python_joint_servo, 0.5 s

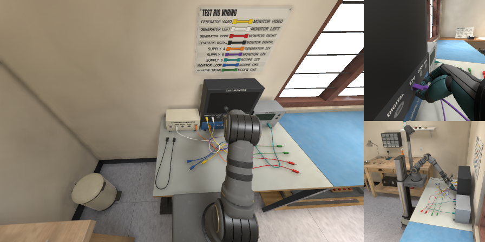R joints 7 37 -12 99 74 -22 12, 608 -233 136, 73 -2 -68, -3 -100 0, 4, tips 13 29 104, 13 53 105, 6 37 53. Torso joints 563. Base. Head -3 45. Camera 22 154 718, 71 -4 -71, -5 -100 0
arm.servo_j([0.122, 0.650, -0.212, 1.731, 1.293, -0.380, 0.206])
arm.gripper.move(0.004)
arm.move_thumb(0.013, 0.029, 0.104)
arm.move_index(0.013, 0.053, 0.105)
arm.move_middle(0.006, 0.037, 0.053)
torso.move(0.563)
base.move(0.000, 0.000, 0.000)
head.move(-0.053, 0.784)

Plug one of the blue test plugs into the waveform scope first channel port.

arm.servo_j([0.500, 0.362, 0.093, 2.101, 0.301, -0.326, 0.790])
arm.gripper.move(0.019)
arm.move_thumb(0.013, 0.017, 0.104)
arm.move_index(0.012, 0.062, 0.105)
arm.move_middle(0.006, 0.037, 0.061)
head.move(-0.055, 0.784)
